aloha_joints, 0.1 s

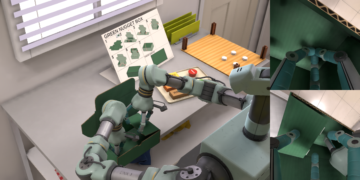R joints 65 14 -55 90 115 -128 21, 522 -9 115, 0 26 -97, 2 96 26, 67, tips 0 -46 147, 34 20 147, -34 20 147. L joints 65 22 -72 86 106 -118 68, 533 103 17, 1 0 -100, -86 52 -1, 0, tips 0 8 145, 7 -3 146, -6 -5 146. Torso joints 411. Base. Camera -269 710 1164, 58 -52 -63, -66 -75 0
[1.138, 0.383, -1.252, 1.499, 1.845, -2.058, 1.180, 0.00, 0.000, 0.008, 0.145, 0.007, -0.003, 0.146, -0.006, -0.005, 0.146, 1.127, 0.251, -0.957, 1.575, 2.014, -2.232, 0.360, 0.47, 0.000, -0.046, 0.147, 0.034, 0.020, 0.147, -0.034, 0.020, 0.147, 0.411, 0.000, 0.000, 0.000]

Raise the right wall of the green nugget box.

[1.128, 0.381, -1.253, 1.491, 1.837, -2.053, 1.171, 0.00, 0.000, 0.007, 0.145, 0.004, -0.004, 0.145, -0.003, -0.003, 0.145, 1.126, 0.216, -1.005, 1.542, 1.975, -2.251, 0.378, 0.47, 0.000, -0.044, 0.147, 0.035, 0.020, 0.147, -0.035, 0.020, 0.147, 0.410, 0.000, 0.000, -0.001]
